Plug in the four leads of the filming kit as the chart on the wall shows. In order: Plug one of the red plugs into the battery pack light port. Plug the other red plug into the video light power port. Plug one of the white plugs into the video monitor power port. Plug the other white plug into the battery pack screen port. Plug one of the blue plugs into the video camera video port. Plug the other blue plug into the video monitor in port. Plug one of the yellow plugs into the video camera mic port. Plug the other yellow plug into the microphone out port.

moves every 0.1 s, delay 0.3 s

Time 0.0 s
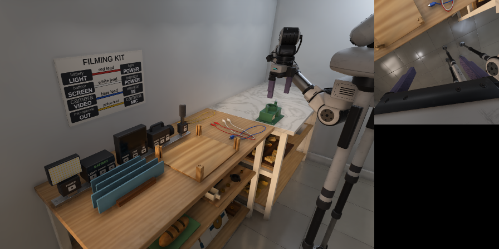C525 R599573478500600500581500559110e629552555

hold
B500501500
B500503499
B500506499
B500510498
B500513498
B500516497
B500519497
B499522496
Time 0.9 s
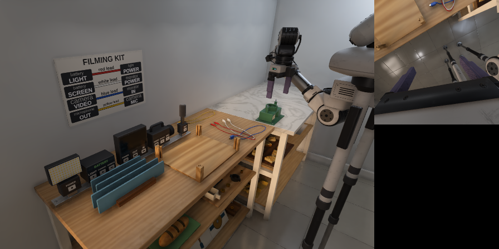C525 R597573478500600500581500559110e627552554

B499525495
B500528495
B500530494
B500533494
B499535493
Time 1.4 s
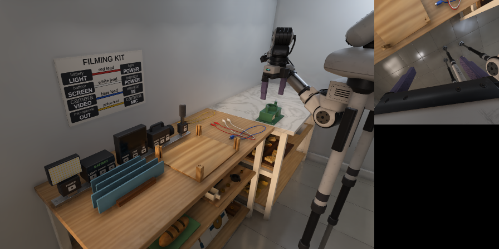C525 R589573473500600500582500558110e620552549

B499537493
B500539493
B500541493
B500543492
B499544492
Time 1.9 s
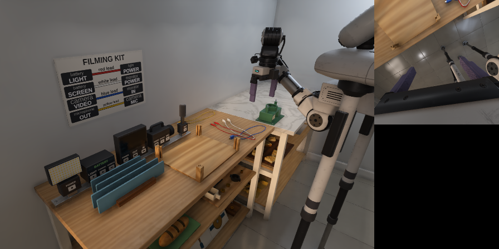C525 R576573465500600500583500556110e609552540

B499545492
B500546491
B500547491
B500547491
B499547491
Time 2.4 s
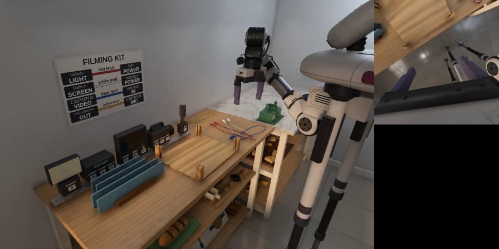C525 R559573455500600500584500554110e594552530

B499547491
B499548491
B500547492
B500547492
B500545492
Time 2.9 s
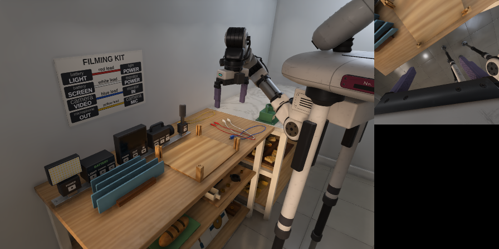C525 R540573446500600500586500551110e577552519

B500545491
B500543492
B499542492
B499540493
B499538493
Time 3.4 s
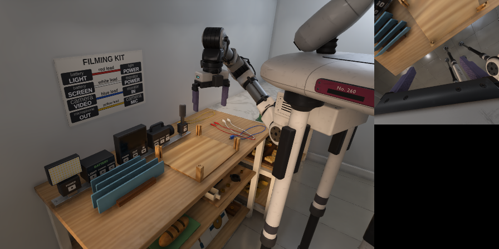C525 R521573436500600500588500548110e560552508

B500536493
B500534493
B500532494
B500529495
B500526495
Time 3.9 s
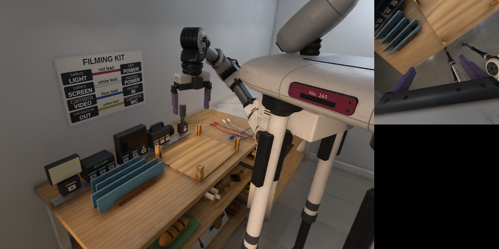C525 R504573429500600500589500546110e546552500

B499523496
B499521496
B500518497
B500515497
B500511498
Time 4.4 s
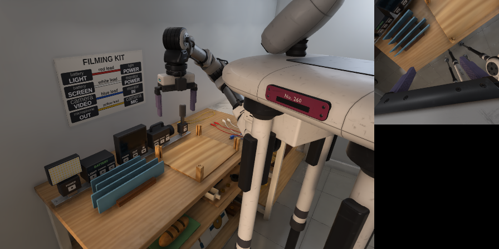C525 R492573424500600500590500544110e535552494

B500508499
B500504499
hold
hold
hold
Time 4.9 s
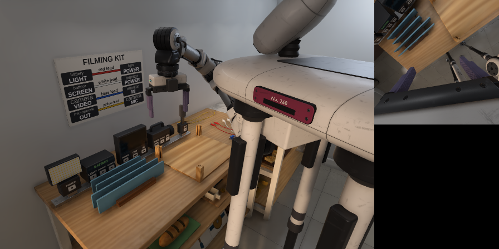C525 R486573422500600500590500543110e530552492

hold
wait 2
R501501497499500499500
R502503493497500499500e501500500
R503504488494500498500e502500501
R505505484492501497500e502500501
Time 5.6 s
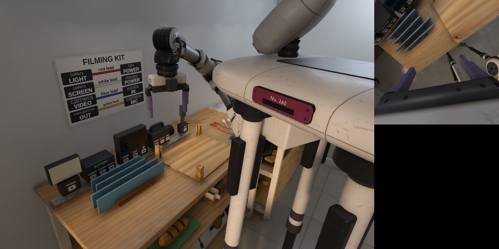C525 R486573422500600500590500543110e530552491

R506505479490501496500e501501501
R507506475487501495500e502501502
R509505471485502493500e502501502
R511503467483504492500e503501502
R511501463481506491500e503502502
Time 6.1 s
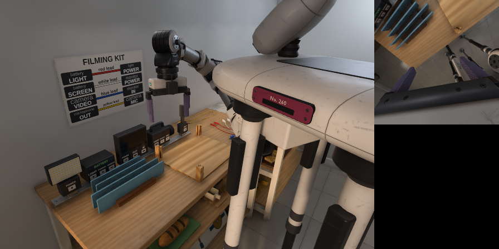C525 R488576415505599489591501543110e530552492

R511497460479507489500e503502502
R511494458478509487500e503502503
R510489457476511485500e504502503
R506484458475514484500e505503504
R501479459475517482500e505503504
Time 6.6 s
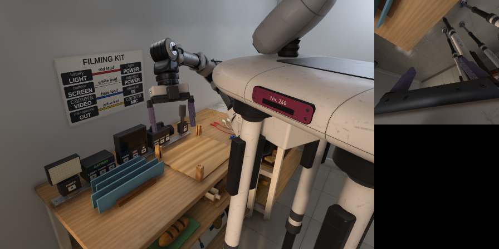C525 R493577397517590459594499535110e531552492

R494475462474519480500e505503504
R486473466474522478500e506503504
R476473472475525476500e506503504
R467475479476528473500e506503504
R457479488477530472500e506503504
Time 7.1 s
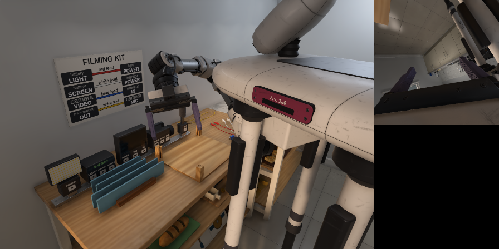C525 R495568376523557421597481514110e534552494

R449486497479532470500e506504505
R442496507481535468500e506504504
R438508517483536467500e507503504
R438522527486537465500
R441535535488538464500
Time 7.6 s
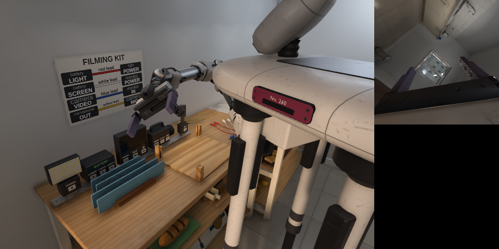C525 R477557366493515401577438485110e536553495

R448548541490539462500e502502502
R458560547492538461500e501500501
R469567550495537461500e500499500
R479566551497536463500e496501499
R486558548497535465500e491504499
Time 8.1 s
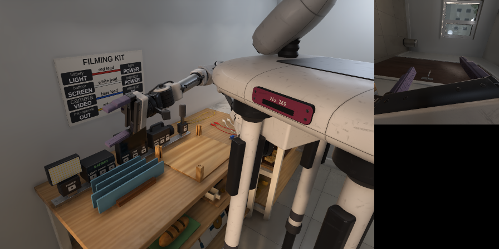C525 R447569380440514422509403476110e539554497

R489546543496533468500e484507498
R491535536495531470500e479509497
R493527529494529472500e475511496
R498523523495526474500e474512495
R504521518496524475500e474513494
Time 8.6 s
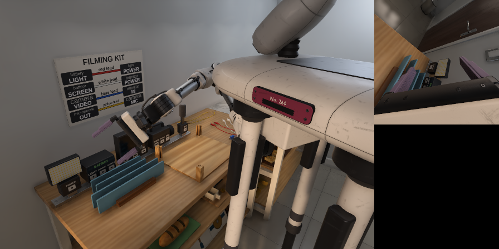C525 R436600405425555463441419501110e535557497

R509519514498521475500e475513494
R513517510499518476500e476512492
R516514507499516477500e478511492
R518511505500514478500e480510492
R519508503501511480500e482509493
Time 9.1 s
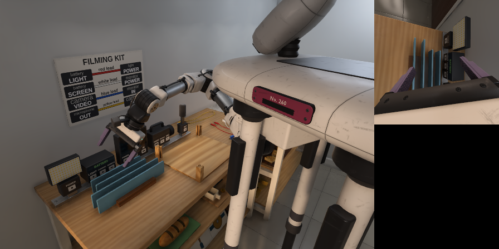C525 R436612416447584488420455539110e523563495

R518506502501509482500e484509493
R517504501502508484500e486507493
R515503501502506487500e488506493
R512501501502504489500e491504495
R510500501501503491500e493504496
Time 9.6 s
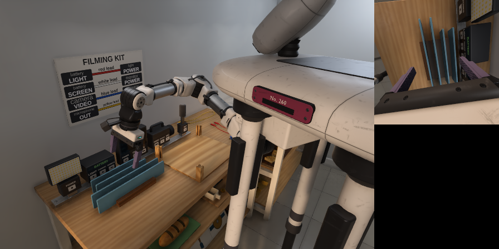C525 R445618419480598496420486558110e513569491

R507500500501502493500e494504497
R504500500501501496500
R502500500
hold
hold
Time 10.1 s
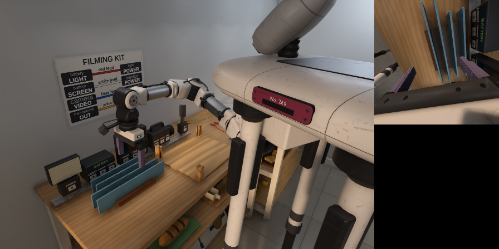C525 R452619419499600500423499564110e509571489

hold
R500509500500501500460
R500517500500501500460
R500523500499500500460
R500523500
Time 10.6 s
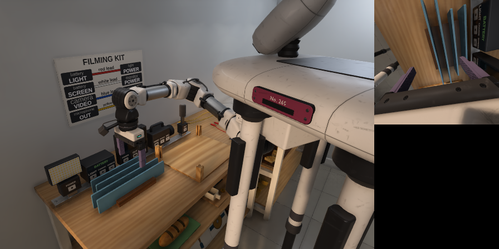C525 R452619419500600500423500564110e508571489

R500521500500500500500
R499517500500500500460
R499510500500500500460
R500504500500500500460
R501500500500500500470
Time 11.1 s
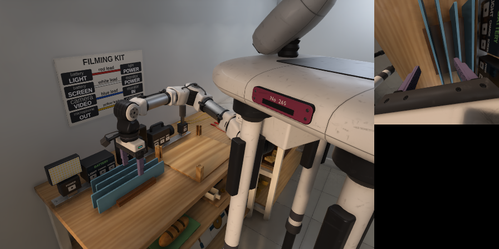C525 R452630419500600500424500565076e508577490

hold
R500500500
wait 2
R500507500e500500500
R501514499e500503501
R501518499e500506502
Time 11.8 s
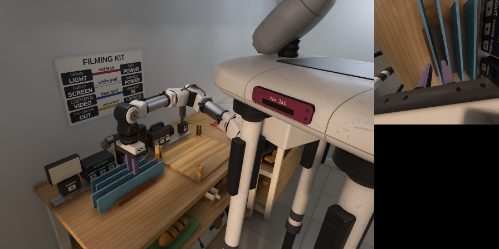C525 R452632419500600500424500565024e507579490

R501518500
R500517500
R500516500
R500514500
R500512500
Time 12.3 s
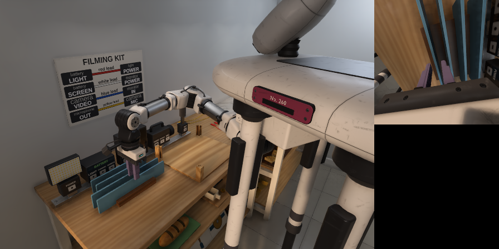C525 R452638419500600500424500565024e507581491

R500508500
hold
hold
hold
R500500500500500500476
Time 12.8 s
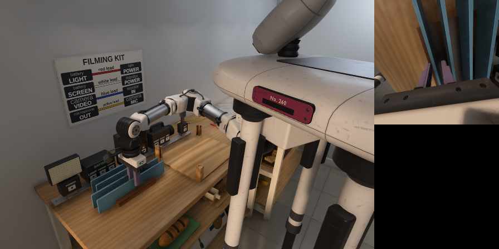C525 R452645419500600500424500565024e507585491

hold
hold
hold
hold
hold
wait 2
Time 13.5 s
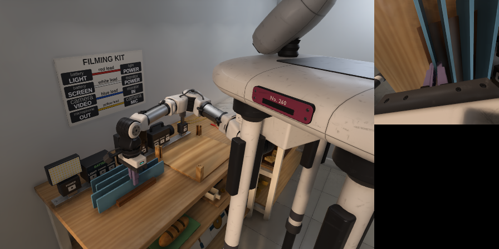C525 R453645419500600500424500565006e507585491

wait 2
R505500496
R510500492
R513500489
R513500488e499495498
R512500489e498496497
R511500491
R507500495
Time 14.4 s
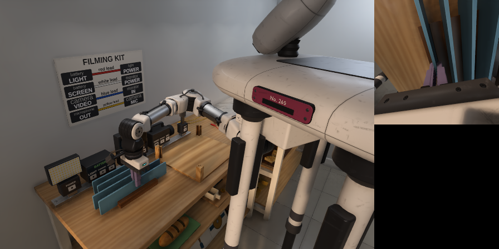C525 R456645416500600500424500565005e506584491

R503500498
hold
hold
R500500499500500500517
hold
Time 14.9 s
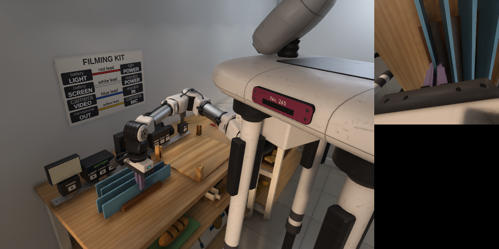C525 R460645413500600500424500565005e506583490

hold
R501500500
hold
hold
hold
hold
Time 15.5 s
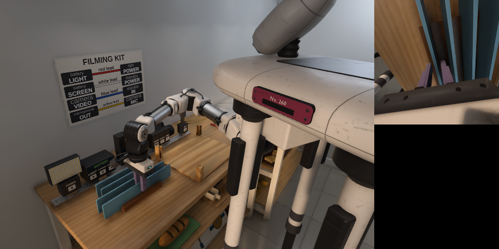C525 R460645413500600500424500565022e506583490

R500489500
R500478501500501500500
R502469506499503500500
R505468513499507501500e517484509
R510478529498514502500e533489521
R515492543497521504500e549497530
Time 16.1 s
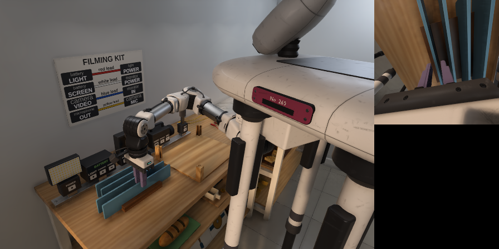C525 R460639413500600500424500565022e506582490

R517500552496524505500e559505533
R518501553497524505500e563506530
R518500553497524505500e563506523
R518500553498525505500
R518500554498525505500
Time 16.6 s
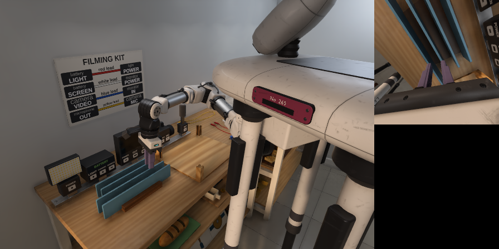C525 R466632432493600496448500586022e526578502

R518500554499524505500
R518500554500524506500e560505503
R518500554500524506500
R518499555500525506500
R518500555501525505500
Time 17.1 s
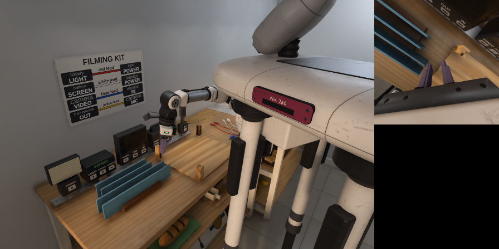C525 R476632460481598498490500599022e558583511

R518500555502525505500e543502491
R518500555502524505500
R519500555503524506500
R518504551503524505500
R511517538503520504500
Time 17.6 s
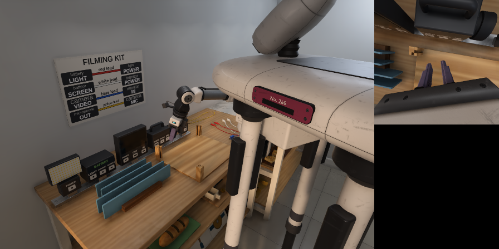C525 R485632489473596509534500594022e585586508

R504529522503515503500e508509498
R499530511502508502500e500509500
R497522505
R497511502500501500500
hold
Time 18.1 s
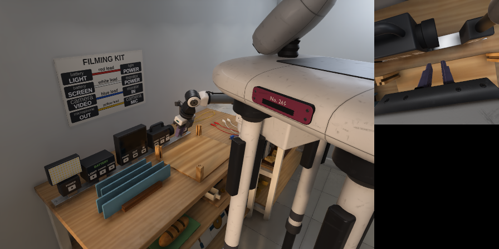C525 R491640508471593523564500577022e598590505

hold
hold
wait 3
R498509501
R497518503
R497523503
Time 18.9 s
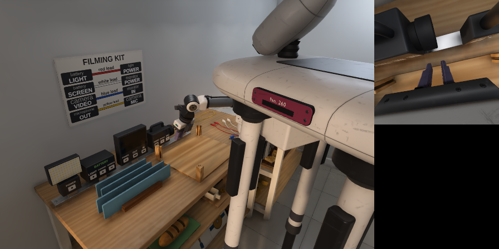C525 R491644509471593524565500576022e597592505

R498521502
R503514498
R508507494
R512503490
R514502488e512498495
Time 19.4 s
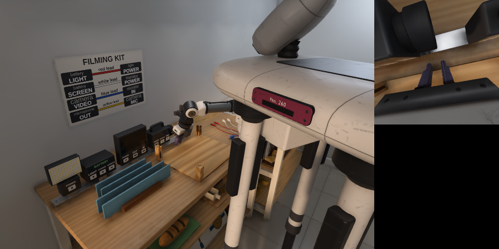C525 R489653510472593524565500576022e596597506

R514502488e512498495
R512502490e510498495
R507502493
hold
hold
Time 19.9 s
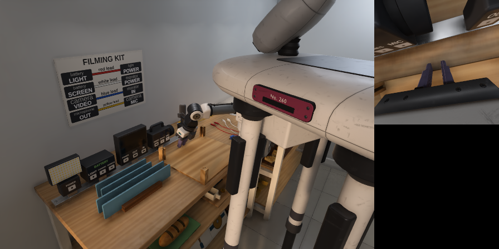C525 R495653505471592525565500576022e601598504

R501490499499500499506
R501477500
R500461502500500500500
R501454504e500477498
R508459514e509480494
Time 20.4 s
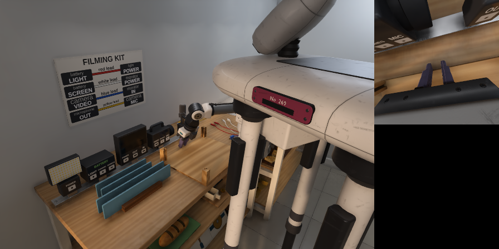C525 R496651504471593524565500576022e602597503

R518469525501501500500e519489489
R528484536e528500484
R533493543500501501500e532506481
R535499546500502501500
R536500547501502501500
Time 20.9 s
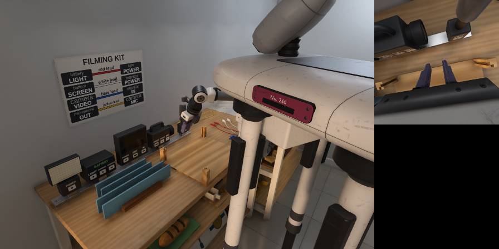C525 R501632512471592525565500576028e606588501

R536500547e521510485
R536500547501501501500e518507486
R536499546501502501500
R536500546
R536500546501502500500e507505494
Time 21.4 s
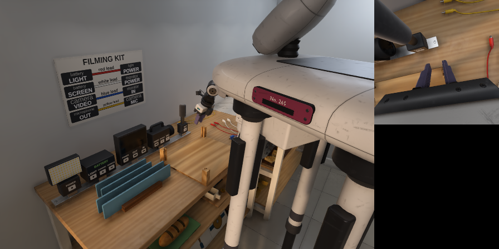C525 R519631536470592526567500574028e620593492

R536500546e505504496
R535501545502501500500e502505499
R532506542501501501500e500507501
R522520531501502501500
R510530520
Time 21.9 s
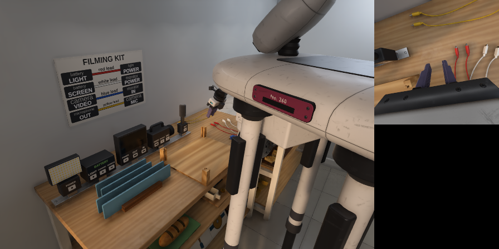C525 R538631560470591528569500573028e624596488

R500531511
R496523507e496510503
R497512504e498502502
hold
R500500500
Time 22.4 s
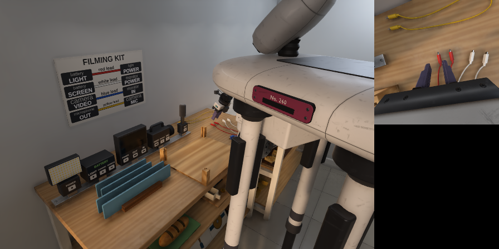C525 R545643572470591529570500572028e623603489

hold
hold
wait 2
R498506505
R497513509500499500500
R498518509
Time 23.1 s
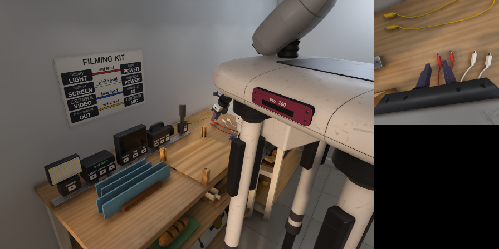C525 R545645573470591529570500572028e623604489

R500518506500499500500
R500515502
R500512501
R500510500
R500509500
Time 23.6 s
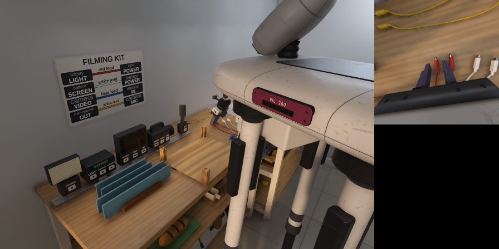C525 R544652576469591529569500573028e621608491

R500506500
hold
hold
R500505500500500500472
hold
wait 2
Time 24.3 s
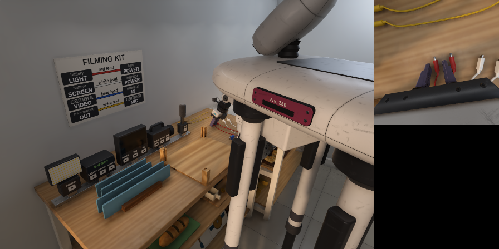C525 R544655576469590529569500573028e621610491

hold
hold
hold
hold
hold
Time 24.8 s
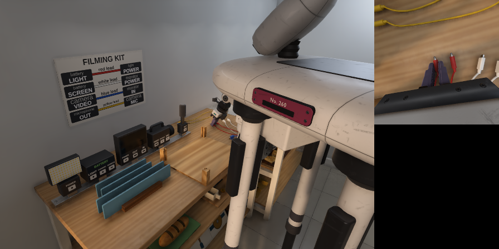C525 R544655576469590530569500573010e621610490

hold
R501495501e499492502
R501483500
R503467497
R508458492
R516452486501501502500e517479486
R523450480502502503500e524479478
R527448476503502503500
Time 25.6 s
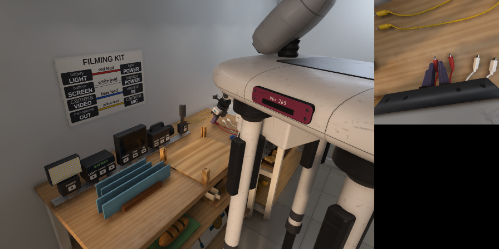C525 R545648575469590529569500572010e621606490

R527448475503502502500
R527448475502502502500e520481475
R526447476502502503500e518480475
R524446477503502503500e516480475
R521446478503501503500e512481479
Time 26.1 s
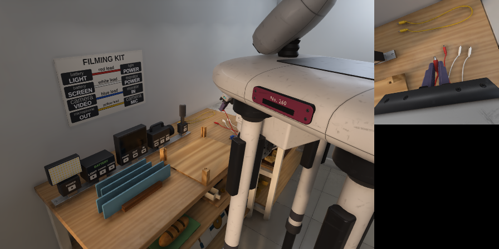C525 R556622565467588534571499570010e632597480

R515445481503501503500e507481485
R511445484503501503500e504480488
R506446487503502503500e501478491
R502446488504501504500e498476494
R498445490504501504500e496475496
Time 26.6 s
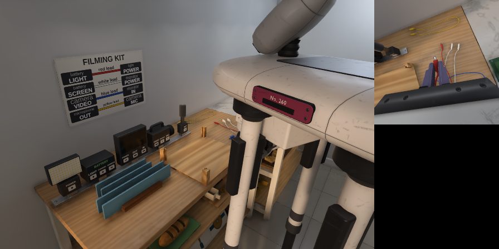C525 R568594554463584540573500568010e639587469

R495445491504501504500e493474499
R489448490503501503500e490474502
R485454488503500502500e490477502
R480462486502500502500e490478502
R477469485502499502500e490480502
